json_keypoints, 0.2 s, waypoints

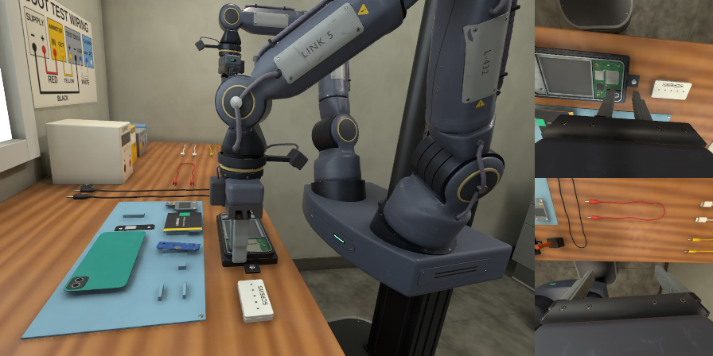R 362 -361 1070, 0 0 -100, 0 -100 0, 110. L 445 172 851, 0 0 -100, 11 99 0, 31. Camera 550 571 1085, -33 -90 -27, -94 32 7
{"right": {"points": [362.2, -360.6, 1189.6, 361.9, -295.6, 1069.6, 361.9, -425.6, 1069.7]}, "left": {"points": [445.4, 171.7, 971.4, 448.0, 196.8, 851.4, 442.7, 146.6, 851.4]}}

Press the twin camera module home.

{"right": {"points": [362.0, -360.6, 1189.6, 361.9, -295.7, 1069.6, 361.9, -425.7, 1069.7]}, "left": {"points": [445.6, 170.9, 968.1, 448.3, 196.1, 848.1, 442.9, 145.9, 848.1]}}
